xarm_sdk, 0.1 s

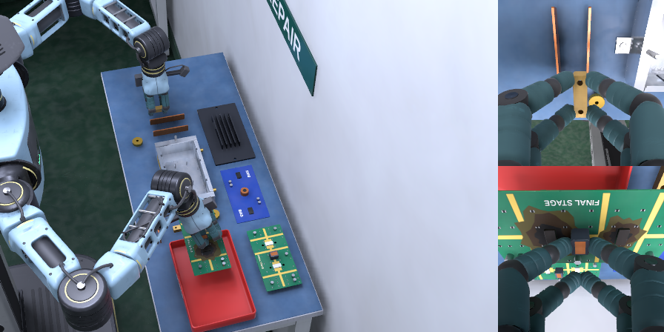R 477 -261 901, 37 2 -93, -2 100 1, 11, tips 19 -14 130, 19 13 131, -19 5 129, -19 -6 129. L 433 170 900, 0 0 -100, 1 -100 0, 7, tips 19 11 131, 19 -13 131, -19 -12 131, -19 12 131. Base. Camera 254 -1244 2349, 19 61 -77, 96 -26 3
right.set_servo_cartesian([476.6, -261.5, 901.1, 179.4, 21.9, -179.1])
right.set_gripper_position(80)
right.move_thumb(18.7, -13.8, 130.4)
right.move_index(18.6, 12.9, 130.7)
right.move_middle(-18.6, 5.0, 129.3)
right.move_ring(-18.6, -6.1, 129.2)
left.set_servo_cartesian([432.9, 170.2, 900.0, 179.9, 0.0, 0.4])
left.set_gripper_position(55)
left.move_thumb(18.5, 10.7, 130.8)
left.move_index(18.6, -12.8, 130.8)
left.move_middle(-18.6, -11.8, 130.9)
left.move_ring(-18.6, 11.8, 130.6)
base.move(0.0, 0.0, 0.0)

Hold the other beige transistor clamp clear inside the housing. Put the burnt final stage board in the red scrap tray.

right.set_servo_cartesian([475.2, -321.1, 879.4, 179.9, 21.9, -179.0])
right.set_gripper_position(0)
right.move_thumb(18.7, -4.0, 126.8)
right.move_index(18.6, -4.0, 123.3)
right.move_middle(-18.6, -7.7, 123.1)
right.move_ring(-18.6, 6.7, 123.0)
left.set_servo_cartesian([432.8, 170.3, 900.0, 179.9, 0.0, 0.4])
left.set_gripper_position(0)
left.move_thumb(18.5, -0.3, 125.8)
left.move_index(18.6, 7.3, 121.1)
left.move_middle(-18.6, 7.2, 121.6)
left.move_ring(-18.6, -5.7, 121.6)
